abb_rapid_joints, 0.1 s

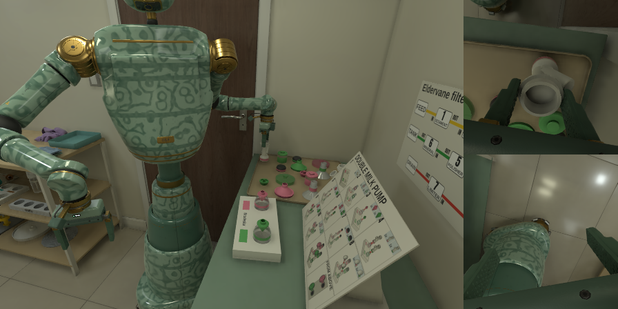R joints 37 46 -69 101 77 -91 80, 362 -243 864, 0 0 -100, 0 -100 0, 110. L joints -47 -7 75 115 83 -112 23, -105 503 915, 0 -1 -100, -81 59 0, 51. Torso joints 464. Base. Camera 976 12 1366, -88 25 -40, 27 96 0
T_ROB_R: MoveAbsJ [37.4,46.5,-69.5,101.5,77.0,-91.0,80.0], vmax, fine, tool0;
T_ROB_R: g_MoveTo 110.0;
T_ROB_L: MoveAbsJ [-47.1,-7.3,75.3,115.2,82.5,-112.1,23.1], vmax, fine, tool0;
T_ROB_L: g_MoveTo 50.8;
Set_torso [463.9];
Set_base [0.0,0.0,0.0];

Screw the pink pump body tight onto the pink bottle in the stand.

T_ROB_R: MoveAbsJ [37.4,46.4,-69.5,101.3,77.0,-91.0,79.9], vmax, fine, tool0;
T_ROB_L: MoveAbsJ [-48.6,-4.3,72.4,120.6,86.3,-117.1,32.1], vmax, fine, tool0;
T_ROB_L: g_MoveTo 40.8;
